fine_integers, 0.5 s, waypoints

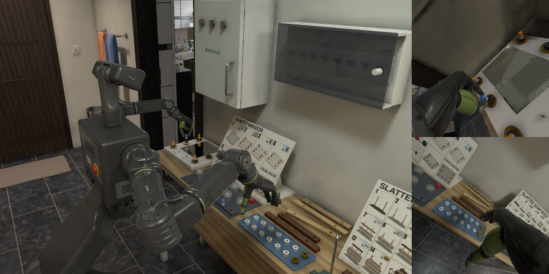R 322 -441 208, -1 0 -100, 100 -1 -1, 96, tips 15 -12 123, 21 106 124, 4 106 125, -13 107 122, -28 104 102. L 594 467 85, 0 0 -100, -99 17 0, 2, tips 15 -34 124, 16 -57 125, 6 -45 63, -10 -43 56, -22 -42 51. Base. Camera -329 -1118 831, 51 77 -38, 83 -56 0
32151,-44132,20774,-22234,-22050,92,9600,1496,-1198,12308,2111,10566,12424,395,10619,12530,-1254,10669,12162,-2815,10436,10223,59376,46693,8504,20209,-23984,22,230,1497,-3384,12416,1592,-5702,12531,639,-4527,6334,-1002,-4309,5639,-2173,-4151,5131,0,0,0

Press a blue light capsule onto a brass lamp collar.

32128,-44157,20767,-22234,-22052,66,9600,1493,-1192,12310,2112,10562,12425,393,10616,12531,-1256,10666,12164,-2816,10434,10224,59360,46706,8240,20260,-24008,6,0,1589,-4239,12144,1685,-4925,12261,635,-4521,6314,-1013,-4334,5620,-2110,-4065,5198,-19,6,0
